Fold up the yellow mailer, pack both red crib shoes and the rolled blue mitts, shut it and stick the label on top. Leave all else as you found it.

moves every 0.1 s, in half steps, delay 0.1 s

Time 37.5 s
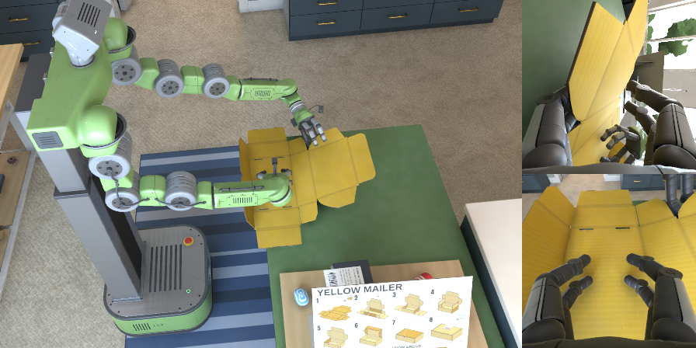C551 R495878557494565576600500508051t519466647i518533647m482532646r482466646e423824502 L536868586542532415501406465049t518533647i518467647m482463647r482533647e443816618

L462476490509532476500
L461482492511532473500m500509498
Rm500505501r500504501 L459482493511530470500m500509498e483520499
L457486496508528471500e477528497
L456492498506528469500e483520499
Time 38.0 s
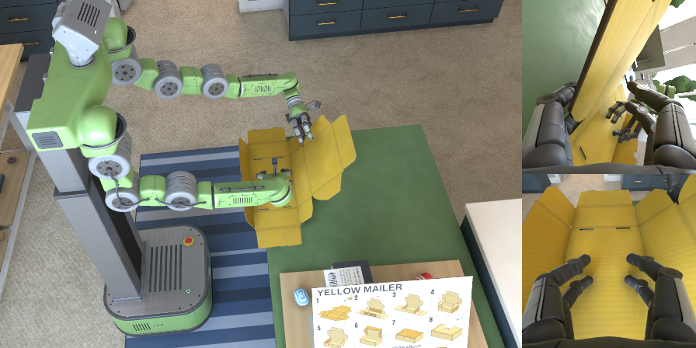C551 R495878557494564576600500508051t519466647i518533647m482532647r482466647e423824502 L526861584524531408467414462050t518533647i518467647m482467646r482533647e442816619

Rr500504500 L456498501508528468500e486516499
L456504504509526469500e483518499
Rr500504500 L460510502509524466500m500505499e484518498
L464514500509524463500e484516498
Rr500505500 L467518500509522466500m500504499e487514497
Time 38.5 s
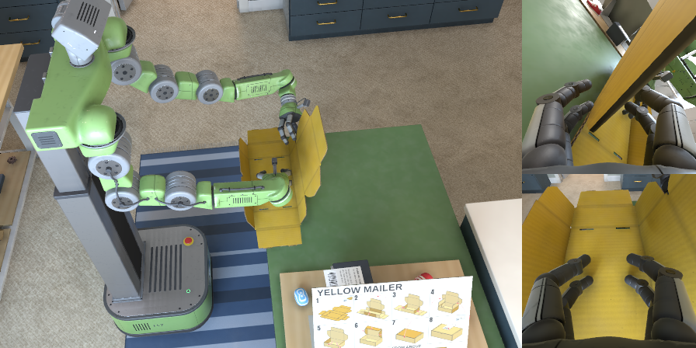C551 R495878557494564576600500508051t519466647i518533647m482533647r482466647e423824502 L515860584513533406433434468050t518533647i518467647m482468646r482533647e437823618

L472520500509520466500e487516497
L474522500509520463500m500504500e487516497
Rm500505500 L476526501507518462500e484518498
Re500500500 L480530502507516462500e485520496
L483532502508516461500
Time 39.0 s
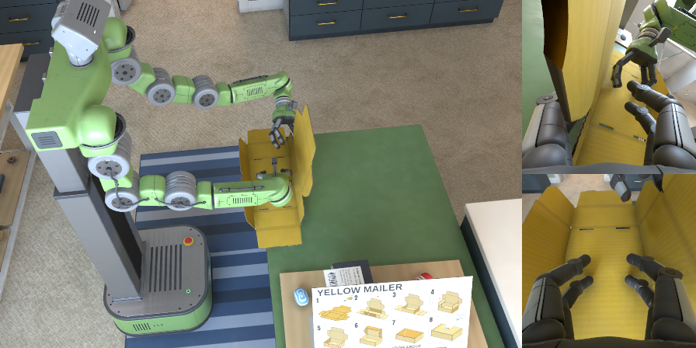C551 R495878557494565576600500508051t519466647i518533647m482533646r482467647e423824502 L508865585508536407409465478050t518533647i518467647m482465647r482533647e433828617

Rm500505501 L484532500508514461500m500508499
L484530500507514462500
Rr500505500 L483532502509514463500
L485532503510514465500i500504499
Rm500504501 L489524501506508477500i500506499m500507499
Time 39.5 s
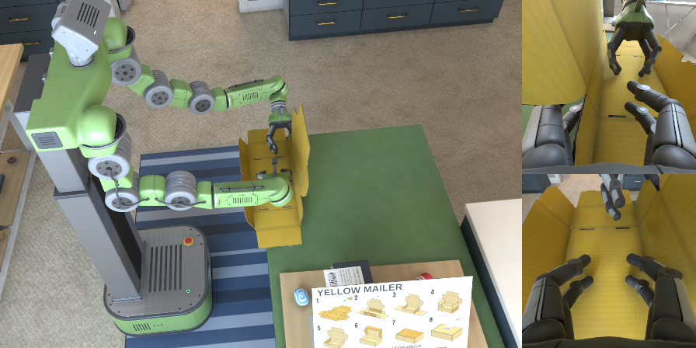C551 R495878557494565576600500508051t519466647i518533647m482533646r482467647e423823502 L505872585510540409401502490054t518533647i518463647m482467647r482533647e428833616

Li500507499
Li500508499
Li500509499m500505499
L498508503502500504500i500509499
L496510518503500510500i500509499m500504499
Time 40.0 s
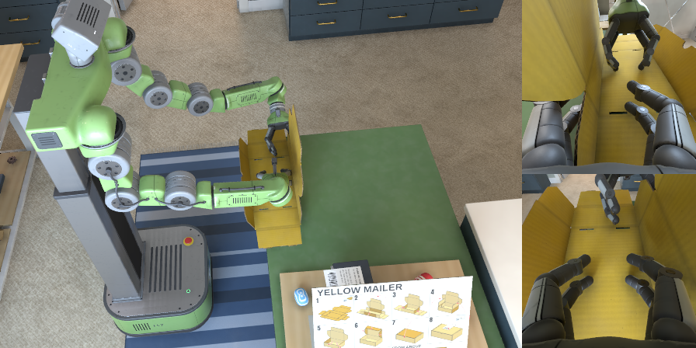C551 R495878557494564576600500508051t519466647i518533647m482533646r482467647e423823502 L504873586511540409401510492053t518533647i518464647m482469647r482533647e426835616

L497512533504498514500i500509499
L496512543510498513500i500509499m500503499
L495510545514498511500
Rr500506500 L494506543519498508500i500508498
L493504541525500504500m500499500
